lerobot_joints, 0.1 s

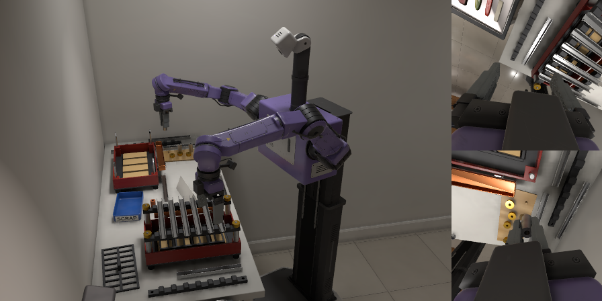R joints 144 100 54 90 -47 -136 39, 381 -610 1050, 1 1 -100, 7 -100 -1, 19. L joints 141 18 17 64 5 -98 36, 601 300 1162, 0 0 -100, 0 -100 0, 94. Torso joints 781. Base. Camera 1119 1344 1975, -43 -78 -46, -87 49 -1
{"right_j1.pos": 143.6, "right_j2.pos": 100.3, "right_j3.pos": 54.2, "right_j4.pos": 90.3, "right_j5.pos": -46.7, "right_j6.pos": -136.4, "right_j7.pos": 39.2, "right_grip.pos": 20, "left_j1.pos": 140.9, "left_j2.pos": 17.9, "left_j3.pos": 17.1, "left_j4.pos": 63.8, "left_j5.pos": 5.0, "left_j6.pos": -97.6, "left_j7.pos": 36.4, "left_grip.pos": 100, "t1.pos": 781.0, "forward.pos": 0.0, "left.pos": 0.0, "turn_left.pos": 0.0}

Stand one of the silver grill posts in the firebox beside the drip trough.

{"right_j1.pos": 141.8, "right_j2.pos": 87.1, "right_j3.pos": 51.4, "right_j4.pos": 78.0, "right_j5.pos": -43.4, "right_j6.pos": -129.6, "right_j7.pos": 32.9, "right_grip.pos": 16, "left_j1.pos": 140.8, "left_j2.pos": 17.9, "left_j3.pos": 17.1, "left_j4.pos": 63.6, "left_j5.pos": 5.0, "left_j6.pos": -97.7, "left_j7.pos": 36.4, "left_grip.pos": 100, "t1.pos": 781.0, "forward.pos": 0.0, "left.pos": 0.0, "turn_left.pos": 0.0}
